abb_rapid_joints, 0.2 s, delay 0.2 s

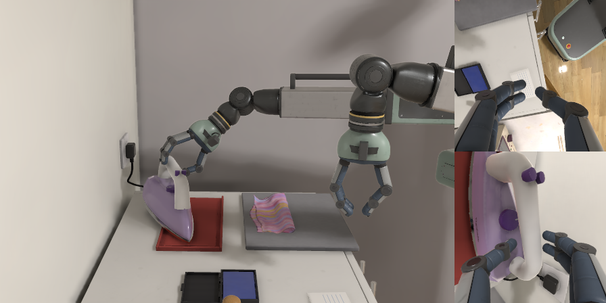R joints 38 88 233 32 -47 -45, 748 -598 139, 76 -10 -64, 64 -8 76, 40, tips 0 -29 145, 12 28 147, -12 28 147. L joints -28 100 177 0 -100 -15, 571 -103 184, 0 0 -100, -74 68 0, 14, tips 0 17 146, 12 -15 146, -12 -15 146. Torso joints 593. Camera 1174 554 539, -43 -86 -28, -89 45 1
T_ROB_R: MoveAbsJ [38.2,87.8,233.0,32.5,-47.1,-44.7], vmax, fine, tool0;
T_ROB_R: g_MoveTo 39.8;
T_ROB_R: Set_thumb [0.0,-29.1,145.5];
T_ROB_R: Set_index [11.5,27.7,146.7];
T_ROB_R: Set_middle [-11.5,27.8,146.6];
T_ROB_L: MoveAbsJ [-27.5,100.2,176.9,0.2,-100.2,-14.9], vmax, fine, tool0;
T_ROB_L: g_MoveTo 14.5;
T_ROB_L: Set_thumb [0.0,16.5,145.5];
T_ROB_L: Set_index [11.5,-14.9,146.5];
T_ROB_L: Set_middle [-11.5,-15.2,146.5];
Set_torso [592.8];

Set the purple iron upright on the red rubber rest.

T_ROB_R: MoveAbsJ [38.0,87.7,238.1,32.4,-47.0,-44.6], vmax, fine, tool0;
T_ROB_R: g_MoveTo 28.1;
T_ROB_R: Set_thumb [0.0,-20.1,143.5];
T_ROB_R: Set_index [11.5,20.7,145.7];
T_ROB_R: Set_middle [-11.5,20.9,145.6];
T_ROB_L: g_MoveTo 14.8;
T_ROB_L: Set_thumb [0.0,16.6,145.7];
T_ROB_L: Set_index [11.5,-14.3,146.4];
T_ROB_L: Set_middle [-11.5,-15.9,146.6];
